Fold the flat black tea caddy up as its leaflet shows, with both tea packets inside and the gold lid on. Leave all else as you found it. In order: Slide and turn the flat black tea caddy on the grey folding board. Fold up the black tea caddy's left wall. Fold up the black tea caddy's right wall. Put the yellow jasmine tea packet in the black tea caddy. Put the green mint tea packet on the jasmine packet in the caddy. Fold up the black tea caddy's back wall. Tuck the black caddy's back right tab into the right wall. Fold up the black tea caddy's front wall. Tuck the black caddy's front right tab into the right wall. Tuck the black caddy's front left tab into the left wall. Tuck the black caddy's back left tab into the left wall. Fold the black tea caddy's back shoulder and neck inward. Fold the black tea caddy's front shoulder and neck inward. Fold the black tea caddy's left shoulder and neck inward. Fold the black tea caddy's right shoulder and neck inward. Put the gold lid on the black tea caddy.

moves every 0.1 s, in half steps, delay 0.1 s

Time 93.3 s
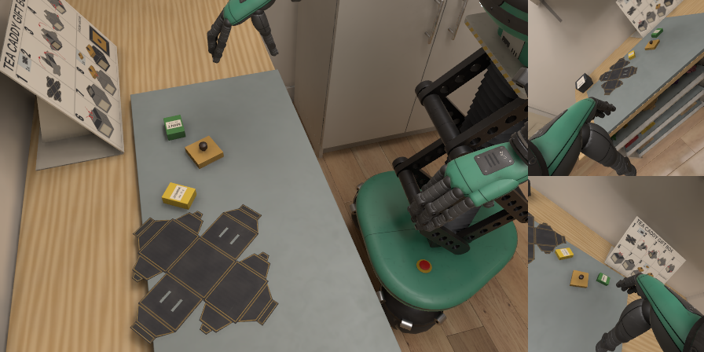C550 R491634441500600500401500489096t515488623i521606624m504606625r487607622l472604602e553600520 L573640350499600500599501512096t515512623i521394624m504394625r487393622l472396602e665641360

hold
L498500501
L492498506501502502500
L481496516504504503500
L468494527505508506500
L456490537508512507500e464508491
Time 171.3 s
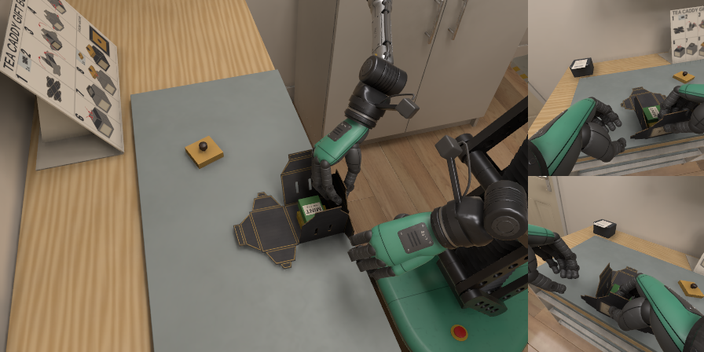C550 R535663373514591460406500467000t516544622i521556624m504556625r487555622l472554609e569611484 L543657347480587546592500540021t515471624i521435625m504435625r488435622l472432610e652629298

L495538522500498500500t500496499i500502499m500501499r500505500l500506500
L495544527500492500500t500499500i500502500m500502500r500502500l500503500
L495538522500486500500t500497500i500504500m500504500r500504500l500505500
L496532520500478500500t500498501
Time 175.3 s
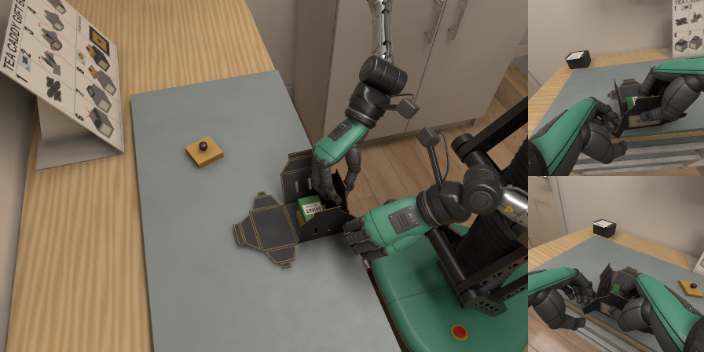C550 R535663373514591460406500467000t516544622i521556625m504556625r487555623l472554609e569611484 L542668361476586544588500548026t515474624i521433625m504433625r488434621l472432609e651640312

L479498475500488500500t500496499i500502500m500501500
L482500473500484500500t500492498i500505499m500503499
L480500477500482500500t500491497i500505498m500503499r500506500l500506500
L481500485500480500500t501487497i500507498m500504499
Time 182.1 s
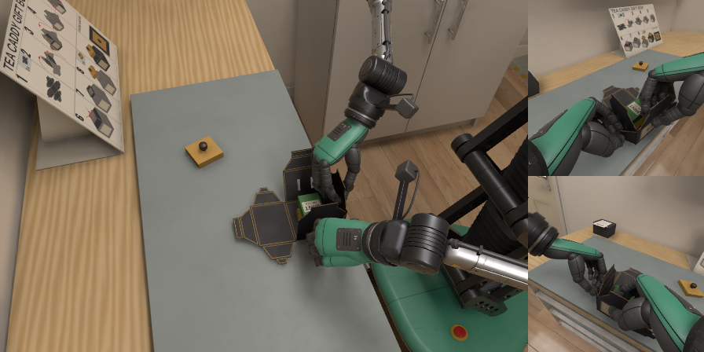C550 R535663373514591460406500467000t517544622i521556625m504555625r487553623l472553609e569611484 L530668357508587549599500483007t515464624i521442625m504442625r488442622l472440609e630625300

L496500500500518500500
L498498501500510500500
hold
hold
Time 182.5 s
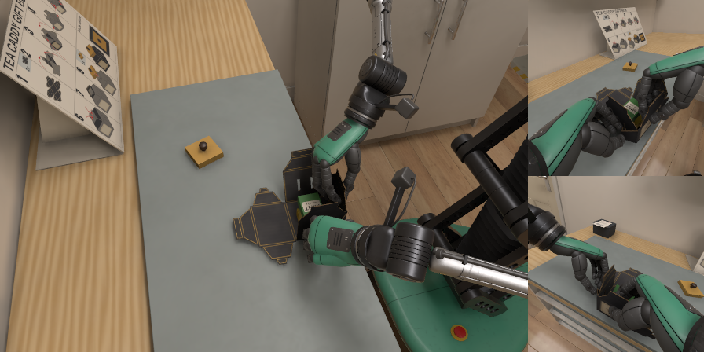C550 R535663373514591460406500467000t517544622i521556625m504555625r487553623l472553609e569611484 L530668357513587548597500474007t515464624i521442625m504442625r488442622l472440609e628625301

hold
L503500501500482500500
Ri499489496m500500499r500500499 L504500505500466500500
R502504499 L507500505500456500500
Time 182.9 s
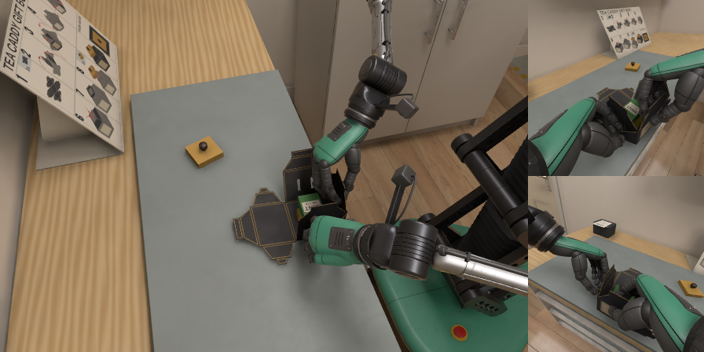C550 R535663373514591460406500467000t517544622i521556625m504556625r487553623l472553609e569611484 L530668357507587549599500486007t515464624i521442625m504442625r488442622l472440609e630625300

L508500507500456500500
Rt500512494r500498499 L508500507498456501500
Rt500512495i499490496m500500501r500497498 L506500508498458501500
Rr500498499 L506500508500464500500
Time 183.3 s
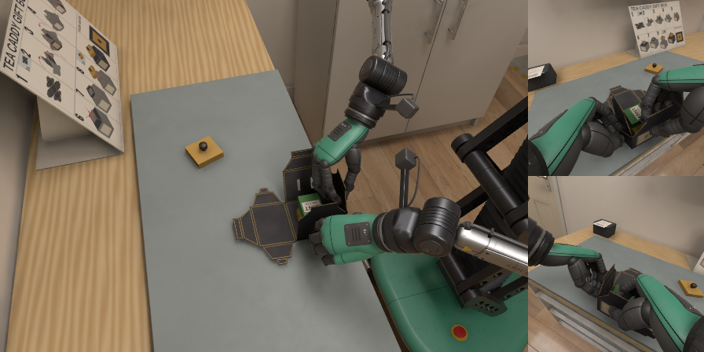C550 R535663373514591460406500467000t516544622i521556625m504556625r487553622l472553609e569611484 L531668359492587549599500516007t514464624i521442625m504442625r488442622l472440609e637629302

Rt500511495m500496498r500499500 L508500507500472500500
L510502506500478500500
Rt500512495m500499499 L510502506500482500500
L507502505500488500500t502501500
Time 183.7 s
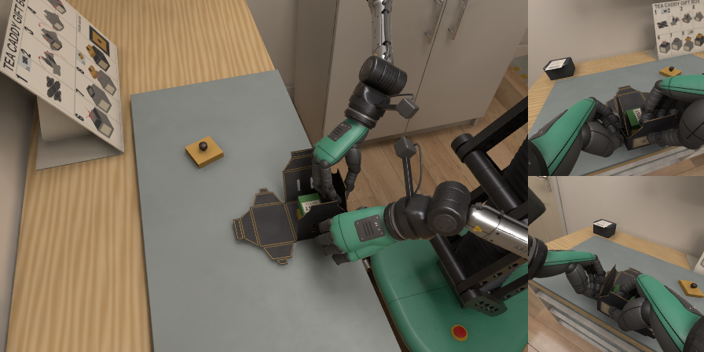C550 R535663373514591460406500467000t516543622i521555625m504555624r487553622l472553609e569611484 L532667359483586547594501533007t513463624i521441626m504442625r488442622l472440609e640633305

L504502505499492498500t503501501i500502500
L502502504499498498500i500503500
L497502504t504502501e494496496
L495502503502494499500t504502501i500504499
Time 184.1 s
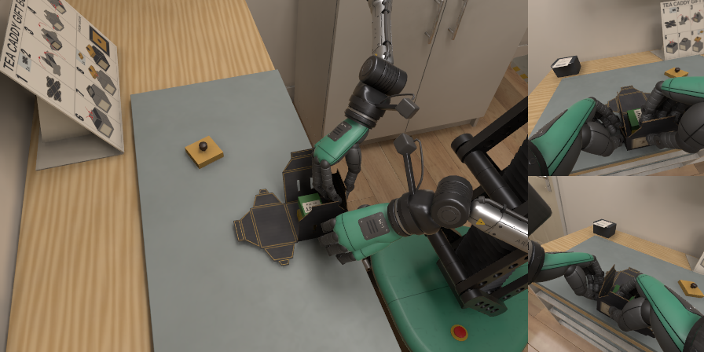C550 R535663373514591460406500467000t516543622i521555625m504556625r487553622l472553609e569611484 L532667359481587546593501536007t513463624i521441626m504442625r488442622l472440609e640634306

L493502504502486499500
L493502504500486500500i500501499
L491502504500490500500t504500500i500499500
L491502504499492498500
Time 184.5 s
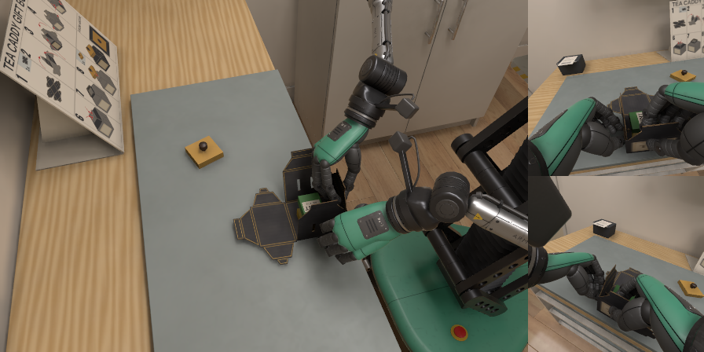C550 R535663373514591460406500467000t516544622i521556625m504556625r487553622l472553609e569611484 L531668359477587545590501544008t513466625i521443625m504442625r488442622l472440609e640636309

L491502504500494500500t505499500
L493500504500494500500
Ri500489496m500500501 L493500504t506498499
L495500504500496500500
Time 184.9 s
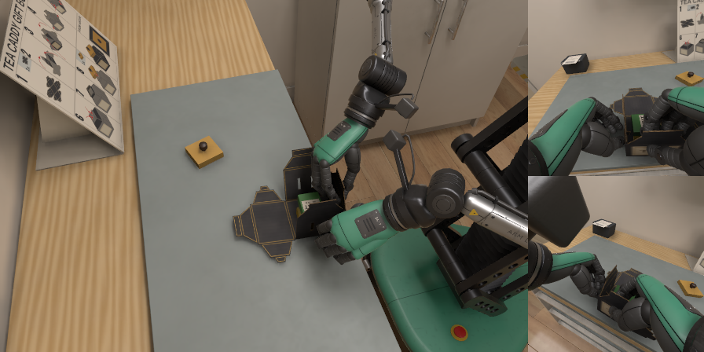C550 R535663373514591460406500467000t516544622i521556625m504556625r487553622l472553609e569611484 L530668359476587544588500548008t513466625i521443625m504442625r488442622l472440609e639636310

Lt506498499
Ri499490496m501497498r500501500 L498500505502500499500t506498500
hold
Rm500500499r501497499
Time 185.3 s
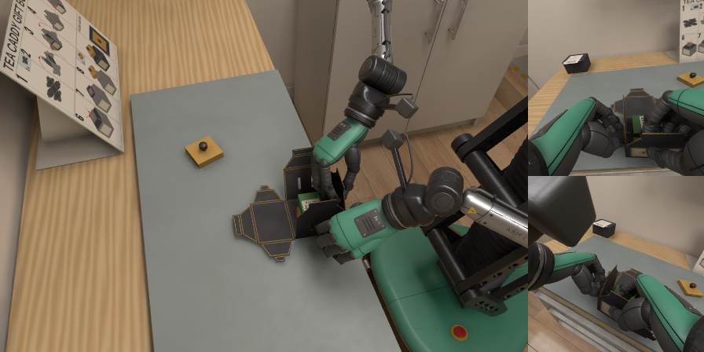C550 R535663373514591460406500467000t516544622i521556625m504555625r487553622l472553609e569611484 L529668359475587543587500549006t514464624i521443625m504442625r488442622l472440609e639637311

L500498500500502500500t506503500i500496500m500497500r500496500l500496500
L503490479500506500500t507508500i500493500m500494500r500493500l500493500
R503504496500500500500m500497498r500501500 L501480453499510498500t506506500i500497500m500497500r500497500l500497500
R505504497499500503500 L479464430500518491500t501509500i500494500m500494500r500494500l500494500
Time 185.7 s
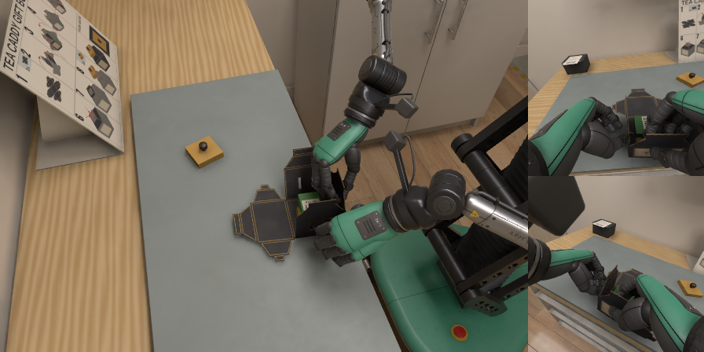C550 R535663373514591460406500467000t516544622i521556625m504555624r488552622l472553609e570611484 L530666355477587544589500546016t520469624i521438625m504438625r488437622l472435609e640634307

R508504498499500507500m500499500 L450454424499526485500t496510500i500490500m500490500r500491500l500490500
R514504502498500519500 L418450437500532482500t495514500i500485500m500485500r500486500l500487500
R520504504496500529500 L402458459499534480500t496514500i500485500m500485500r500488500l500485500
R525506506492500535500 L404470486498532483500r500490500
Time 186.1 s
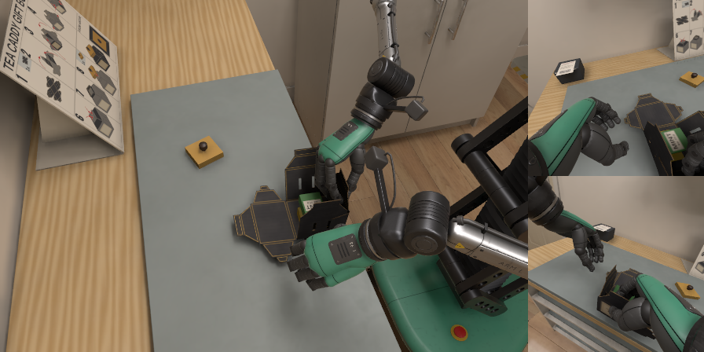C550 R537664373503591458406488467000t516544622i521556625m504556625r488553622l472553609e572614486 L516657343497589546596489527044t516482624i521424625m504423625r488424622l472421609e623624303

R527508505492500537500 L419482506497528486500
R527508505493500537500 L441492515499520489500
R524510504494500534500e531528509 L460496513499514494500
R519508502494500529500 L478498506
